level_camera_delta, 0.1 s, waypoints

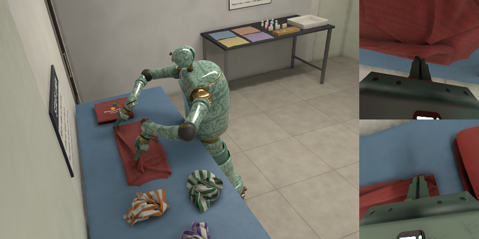R -564 1147 1897, -64 74 -21, -31 -1 95, 5. L -361 1118 1466, -49 86 -16, 31 0 -95, 3. Base. Camera 1986, -5 51 86, 100 9 0

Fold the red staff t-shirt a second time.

R503503502501500499499 L510509503500500499499 B500500500
